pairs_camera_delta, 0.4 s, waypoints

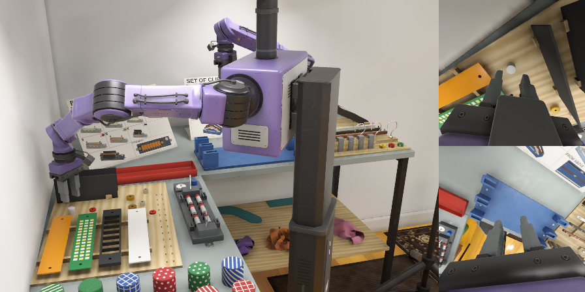R 26 -267 1844, 1 93 36, 60 -30 74, 32. L -474 156 1424, 1 93 36, 48 -32 82, 34. Base. Camera 1540, -1 -93 -36

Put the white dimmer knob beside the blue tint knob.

R: position x=+0 y=+0 z=+0 | L: position x=+0 y=+42 z=+14 rotation rx=-0.4 ry=+0.1 rz=-0.1 | base forward=+0 left=+0 turn_left=+0.0
